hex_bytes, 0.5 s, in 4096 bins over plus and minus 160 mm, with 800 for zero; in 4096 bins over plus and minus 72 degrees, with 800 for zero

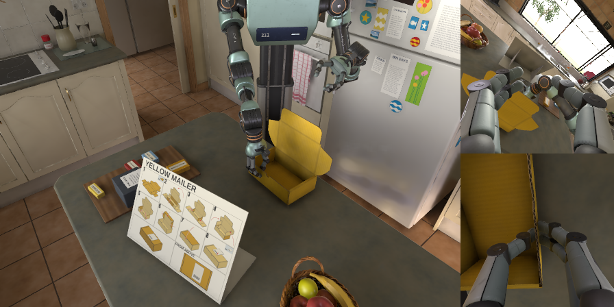R 78 887 975, 11 98 -17, -83 0 -56, 0, tips 0 -7 145, 12 7 147, -12 8 146. L 308 550 1085, -71 11 -69, -61 -60 52, 42, tips 0 30 145, 12 -29 147, -12 -29 146. Base. Camera 942, -3 63 78, 100 4 0

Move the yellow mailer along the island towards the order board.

7FE7FD7FC800800800FF5800800800800800800800800800800800800800800800AA7800800800800800800800800800731743805
